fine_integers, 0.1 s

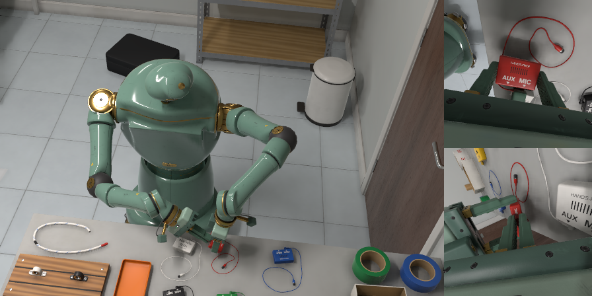R 634 203 56, 17 85 -50, -10 -49 -87, 6. L 631 241 47, -3 -13 -99, 98 -19 0, 64. Camera 1660 275 1533, -70 -3 -71, -10 99 5
63372,20336,5648,-20826,2047,-1183,612,63140,24088,4699,23590,19466,-1549,6441

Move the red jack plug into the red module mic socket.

63267,20090,5764,-20839,2057,-1199,0,62966,23648,4920,23653,19266,-1663,5438
